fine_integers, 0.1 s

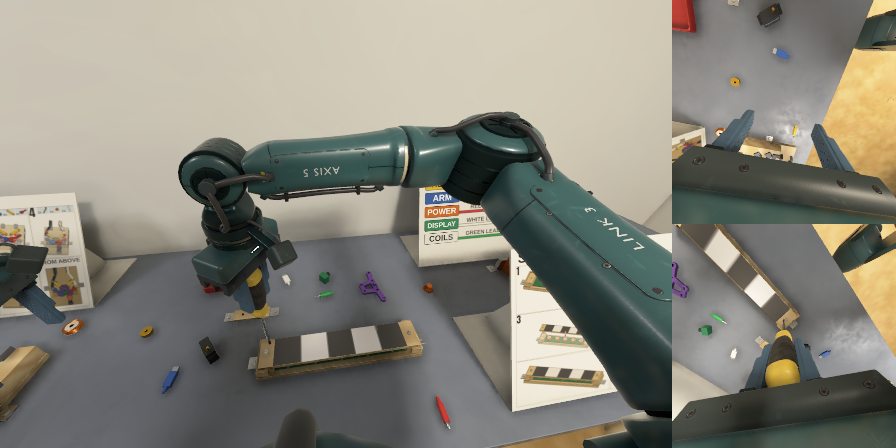R 366 85 219, 0 2 -100, -87 50 1, 29. L 328 386 212, 0 0 -100, -100 0 0, 80. Base. Head -8 34. Camera 117 -12 519, 82 -11 -56, -14 -99 0
36602,8503,21920,-15701,27073,207,2882,32850,38574,21215,-22200,22202,6,8032,0,0,0,-1376,6002

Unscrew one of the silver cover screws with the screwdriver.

36616,6290,21975,-9456,29917,289,0,32835,38575,21218,-22200,22200,9,8032,3,-1,0,-1369,5986
